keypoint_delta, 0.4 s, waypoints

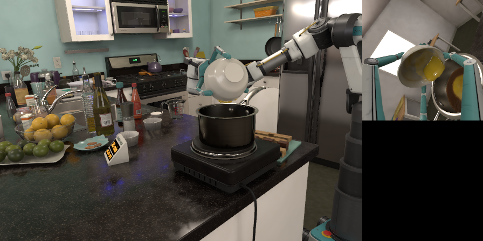R 123 98 718, 22 4 -98, -1 100 4, 107, tips 0 -59 198, 50 31 199, -52 34 199. Base. Camera 371, -2 28 96, 100 5 0

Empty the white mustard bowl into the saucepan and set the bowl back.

R499521505494463528505429478t500536495i453471490m549470490 B500500500
